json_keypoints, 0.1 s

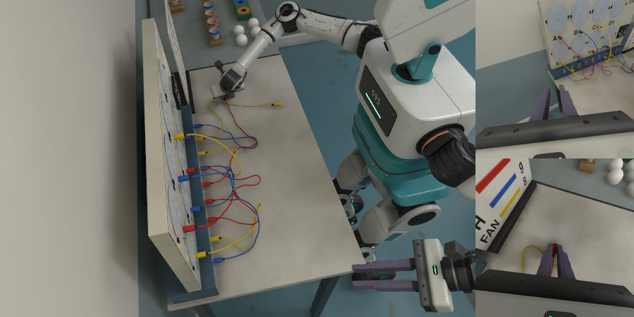R 535 -492 24, 10 -57 -82, -98 -17 0, 12. L 354 432 306, 81 -30 -50, -34 -94 0, 24. Base. Camera 597 626 1087, -5 -59 -81, -98 18 -8
{"right": {"points": [522.8, -423.8, 122.3, 550.4, -489.0, 24.1, 519.0, -494.5, 24.1]}, "left": {"points": [256.4, 468.0, 366.0, 346.7, 411.8, 306.3, 361.7, 453.0, 306.2]}, "base": [0.0, 0.0, 0.000]}

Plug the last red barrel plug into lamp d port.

{"right": {"points": [522.2, -408.4, 152.3, 548.5, -473.0, 54.1, 529.1, -477.8, 54.1]}, "left": {"points": [256.1, 468.4, 365.8, 346.4, 412.1, 306.2, 361.4, 453.3, 306.0]}}
